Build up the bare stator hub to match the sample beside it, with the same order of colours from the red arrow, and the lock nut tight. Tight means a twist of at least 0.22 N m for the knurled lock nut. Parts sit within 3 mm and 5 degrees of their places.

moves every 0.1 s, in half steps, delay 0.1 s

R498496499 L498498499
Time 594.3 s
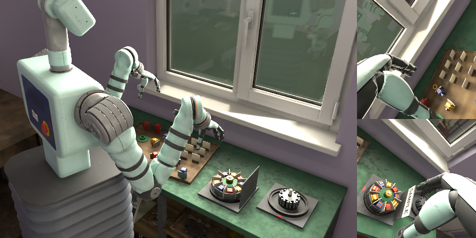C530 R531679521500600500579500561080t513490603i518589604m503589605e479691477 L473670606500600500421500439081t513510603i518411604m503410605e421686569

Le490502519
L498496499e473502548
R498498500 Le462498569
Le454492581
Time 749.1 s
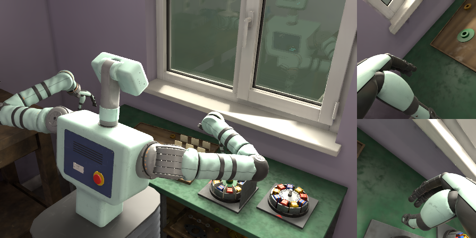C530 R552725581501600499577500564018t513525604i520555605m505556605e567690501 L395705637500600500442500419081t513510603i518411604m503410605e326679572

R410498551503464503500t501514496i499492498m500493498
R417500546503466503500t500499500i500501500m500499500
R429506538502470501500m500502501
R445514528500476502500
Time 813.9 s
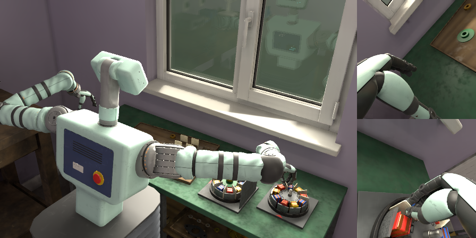C530 R615740541506600500599494516000t513534604i520546605m505544605e572668470 L395705636500600500442500419081t513510603i518411604m503410605e326679572

Rt500499500
Rt500498500i500502500m500502500
Rt500498500i500502500m500502500
R497498497t500496500i500504500m500504500
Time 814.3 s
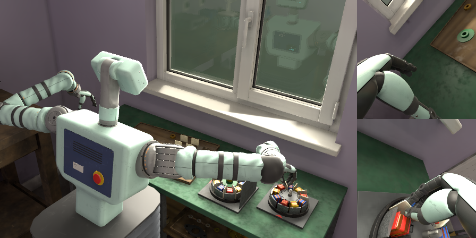C530 R616740541506600500599494516002t514532604i521548605m505546606e572668470 L395705636500600500442500419081t513510603i518411604m503410605e326679572

R497494497t500495500
R498478499t500494500i500501500
R498458499i500501500m500503500
R498440499t499495500i500504500m500505500
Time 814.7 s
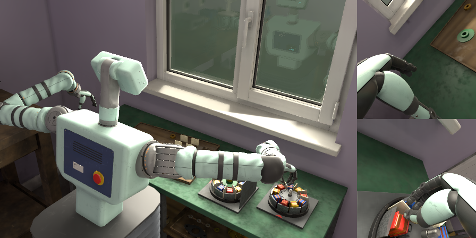C530 R615737541506600500599494516009t514528604i521550605m505550605e571666469 L395705636500600500442500419081t513510603i518411604m503410605e326679572

R500426498
R500420500
R500420498
R500422498
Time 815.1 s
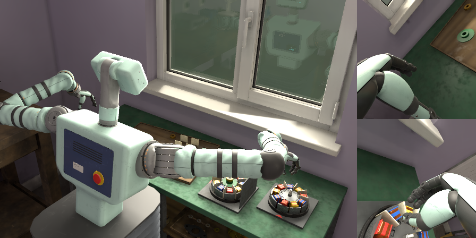C530 R615721541506600501599494516017t513524604i521554605m505554605e570660466 L395705636500600500442500419081t513510603i518411604m503410605e326679572

R498428499i499500500
R500454498
R500482498
hold
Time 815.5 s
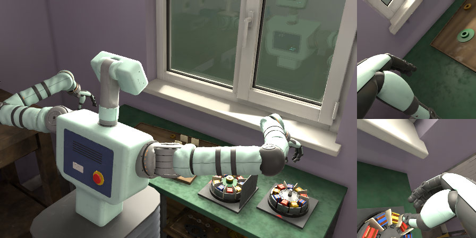C530 R615709541506600500599494516018t513524604i520554605m505554605e570657465 L395705636500600500442500419081t513510603i518411604m503410605e326679572

hold
hold
hold
R497498503
R490500519498496500500
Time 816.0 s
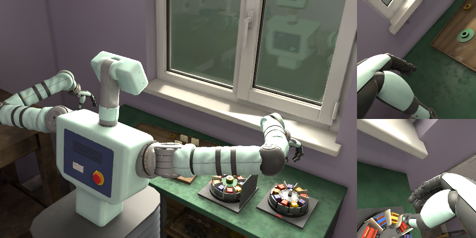C530 R615709541506600500599494516018t513524604i520554605m505554605e570657465 L395705636500600500442500419081t513510603i518411604m503410605e326679572

R475504548496488501500
R456506579496478499500
R434508607495470497500e513536575
R411510629496464499500e510550597
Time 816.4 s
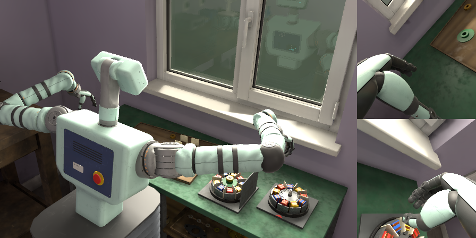C530 R606711558506600498595495531018t513524604i520554605m505554605e572662477 L395705636500600500442500419081t513510603i518411604m503410605e326679572

R387510644496460499500e500558615
R366504647498458499500e486562625
R345502640500456502500e471568625
R332500626501456504500e455570625
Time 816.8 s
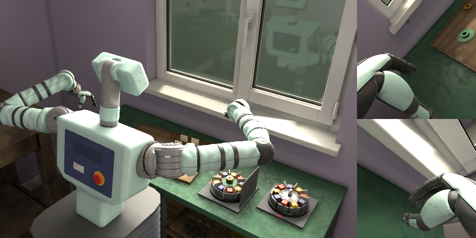C530 R577713590507600497581496559018t513524604i520554605m505554605e569675503 L395706637500600500442500419081t513510603i518411604m503410605e326679572

R325494610501458504500e441568618
R329490590503462505500e430564606
R342486570503466505500e426558591
R360484551501470506500e426548574
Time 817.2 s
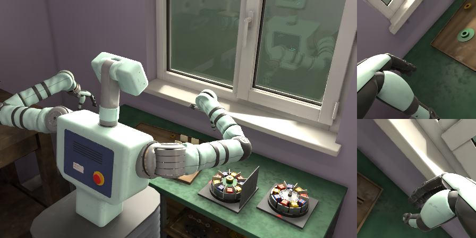C530 R540712611504600499560498580018t513524604i520554605m505554605e555688527 L395706637500600500442500419081t513510603i518411604m503410605e326679572

R383486533501476506500e434538558
R410486520501482506500e446528540
R443490510501488504500e463518524
R472494503e480508511
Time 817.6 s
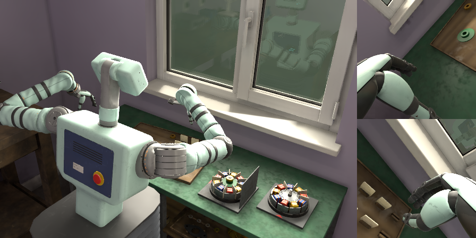C530 R520709617501600499548500588018t513524604i520554605m505554605e543694536 L395706637500600500442500419081t513510603i518411604m503410605e326679572

R493496498502498501500
hold
hold
hold
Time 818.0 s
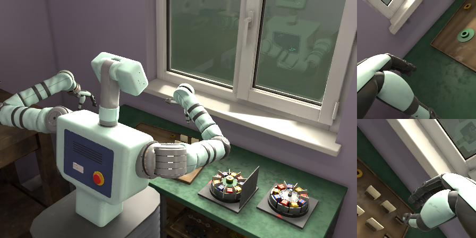C530 R519709617500600500547500588018t513524604i520554605m505554605e542695537 L395706637500600500442500419081t513510603i518411604m503410605e326679572

hold
hold
R501498496
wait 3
R499518496
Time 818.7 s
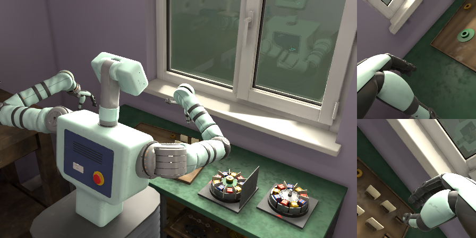C530 R519710617500600500547500588018t513524604i520554605m505554605e542695536 L395706637500600500442500419081t513510603i518411604m503410605e326679572

R499542496
R501552496
R501550496
R499550496
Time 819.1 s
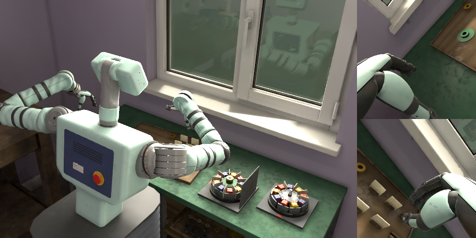C530 R519720617500600500547500588018t513524604i520554605m505554605e542701534 L395706637500600500442500419081t513510603i518411604m503410605e326679572

R500550498500500500500
R501550498
R501548496
R501528496
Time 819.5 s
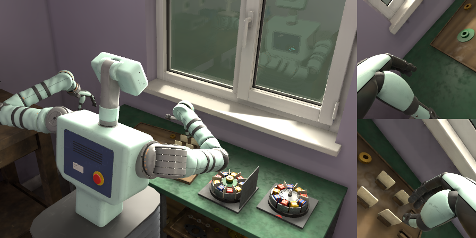C530 R519732617500600500547500588018t513524604i520554605m505554605e541706531 L395706637500600500442500419081t513510603i518411604m503410605e326679572

hold
hold
R500496498
R500500498
R498516499
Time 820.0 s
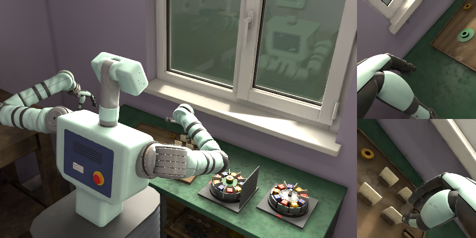C530 R519733617500600500547500588018t513524604i520554605m505554605e541707531 L395706637500600500442500419081t513510603i518411604m503410605e326679572

R498532499
R498534499
R499530496t500502500i500497500m500497500
R501520496i500499500m500498500
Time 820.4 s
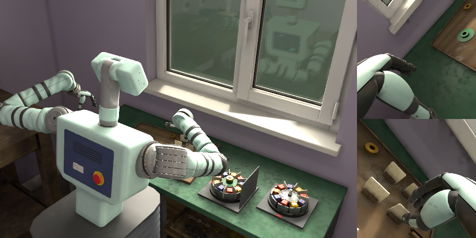C530 R518741617500600500547500588017t513524604i520554605m505554606e540710529 L395706637500600500442500419081t513510603i518411604m503410605e326679572

R500512498t501506499i500497499m500496499
Rt500503501i500495500m500495500
Rt500503500m500495500
Rt499502500i500496500m500495500
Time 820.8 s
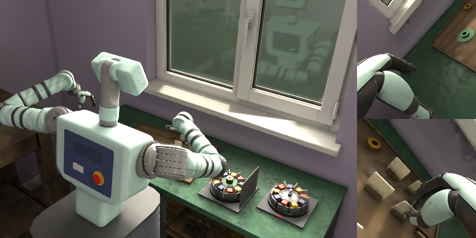C530 R518743617500600500547500588008t513528604i520549605m505549605e539710529 L395706637500600500442500419081t513510603i518411604m503410605e326679572

Rt500504500i500495500m500495500
Rt500504500i500495500m500495500
R501498498t500504500i500495500m500496500
Rt500504500m500500499
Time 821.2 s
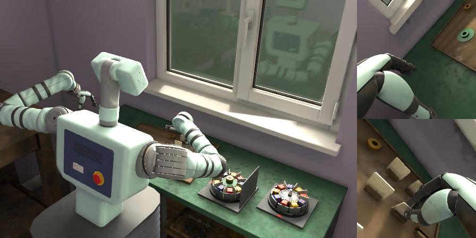C530 R518743617500600500547500588001t513531605i520545606m506544606e539710529 L395706637500600500442500419081t513510603i518411604m503410605e326679572

Rt500505498i499497499m500497498
R499496496t501510496i499495498m499494497
R499482496t501514494i498493497m499492496
R501464496
R501442496t501514495i498493497m499492496
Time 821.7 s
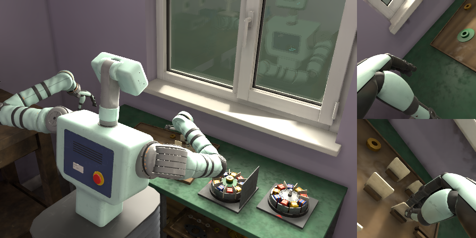C530 R518741617500600500547500588000t513533604i520544606m505544605e540710530 L395706637500600500442500419081t513510603i518411604m503410605e326679572

R503428495498500500500
R515424486498502500500e518466508
R528426472500504500500t502514495
R549444455500504500500
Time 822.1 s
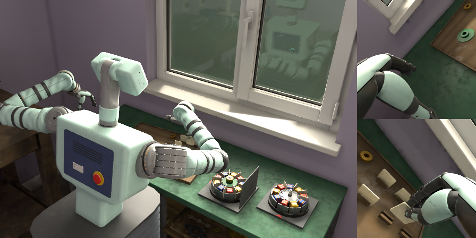C530 R520726615500600500548500588000t513533604i520543605m505543605e544703530 L395706637500600500442500419081t513510603i518411604m503410605e326679572

R566462440500506500500
R575480430500508500500
R580494424498510500500
R582498424498510500500
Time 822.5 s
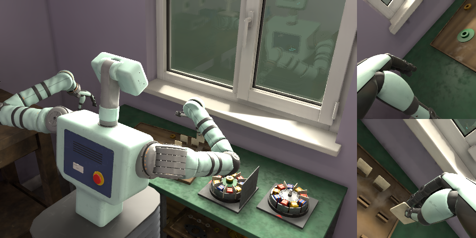C530 R535719602500600500552500585000t513533604i520544605m505543605e555704517 L395706637500600500442500419081t513510603i518411604m503410605e326679572

R584498423498508500500
R584500423498508500500
R584498423498510500500
R582492424500510500500
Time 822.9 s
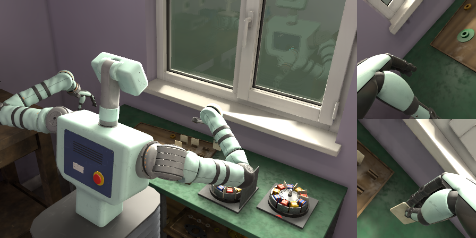C530 R553720586499600500558500582000t513533604i520544605m505543605e563703499 L395706637500600500442500419081t513510603i518411604m503410605e326679572

R580484424500508498500
R577468427498508499500e519476429
R574454432498508500500e516470440
R572448435500508500500
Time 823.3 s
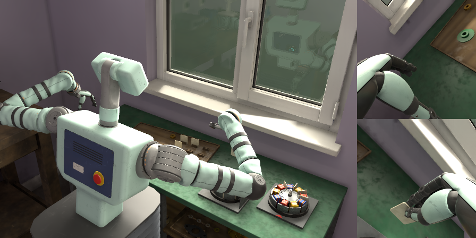C530 R570715570500600500563500578000t513533604i520544605m505543605e568698482 L395705636500600500442500419081t513510603i518411604m503410605e326679572

R572450433500508500500
R575468430498510500500
R579490427498510499500t501514495i498492497m500494497e495490439
R581510426500508498500e488508443
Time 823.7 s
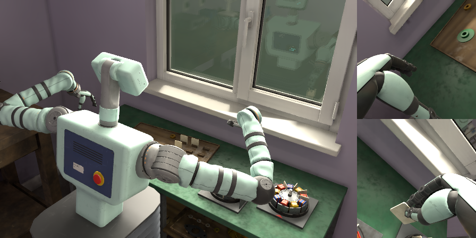C530 R586707555499600500568501573000t513533604i520544605m505543605e569692468 L395705636500600500442500419081t513510603i518411604m503410605e326679572

R577528429500508500500e485518446
R564546441500508500500e482526459
R549558455500506498500e480534470
R534560465500504498500e481536480
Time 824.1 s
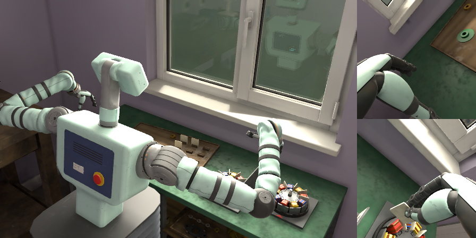C530 R602714542499600500572501570000t513533604i520543606m505543605e565697458 L395705636500600500442500419081t513510603i518411604m503410605e326679572

R525558475500504498500
R513550486
R503540495
R500520498
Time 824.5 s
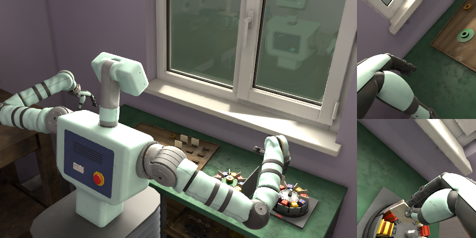C530 R607727537500600500573500568000t513533604i519543606m506543605e561703456 L395705636500600500442500419081t513510603i518411604m503410605e326679572

R498506499
hold
hold
hold
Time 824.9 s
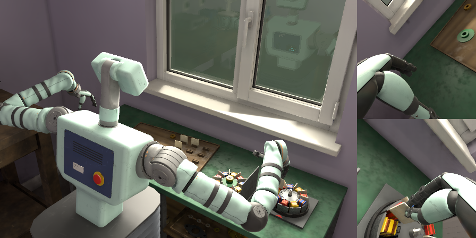C530 R607729537500600500573500568000t513533604i519543606m506543605e561704456 L395705636500600500442500419081t513510603i518411604m503410605e326679572

hold
hold
R498496500
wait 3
R498498500498498500500
R497496503496496501500
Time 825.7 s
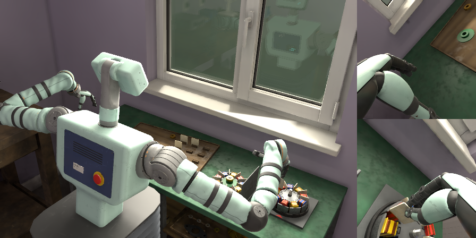C530 R607729538500600500573500568000t513533604i519543606m506543605e561704456 L395705636500600500442500419081t513510603i518411604m503410605e326679572

R497498505
R499502502
R498506499
R498508499
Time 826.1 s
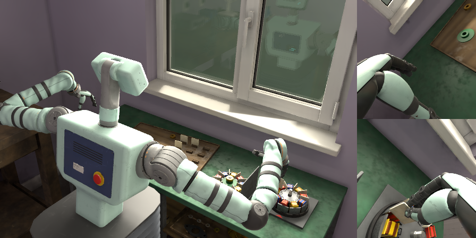C530 R606730539499600498572502570000t513533604i519543606m506543605e561704457 L395705637500600500442500419081t513510603i518411604m503410605e326679572

R500506498t500514494
R500504498
R500504498
R498504499
